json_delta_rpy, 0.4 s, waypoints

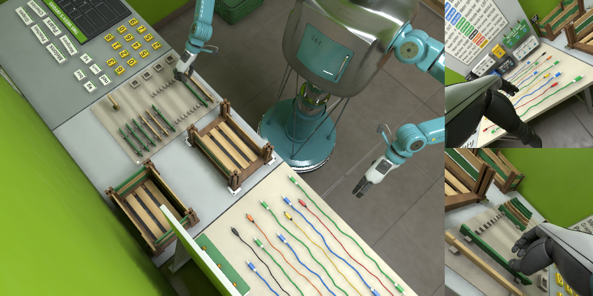R 436 -422 80, 1 0 -100, 99 -15 1, 14, tips 15 32 124, 24 61 125, 6 62 125. L 407 389 220, 0 0 -100, -100 0 0, 96, tips 15 12 123, 21 -106 124, 4 -106 125. Base. Camera 1031 268 1476, -29 -24 -92, -64 77 0

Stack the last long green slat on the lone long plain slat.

{"right": {"position": {"x": -3.0, "y": -44.7, "z": -30.3}, "rotation": {"roll": -0.3, "pitch": 0.4, "yaw": -0.2}, "thumb": {"thumb_x": 0.1, "thumb_y": -0.1, "thumb_z": 0.0}, "index": {"index_x": 0.3, "index_y": 0.5, "index_z": 0.0}, "middle": {"middle_x": 0.0, "middle_y": -0.6, "middle_z": 0.0}}, "left": {"position": {"x": 0.1, "y": 0.0, "z": -0.1}}}
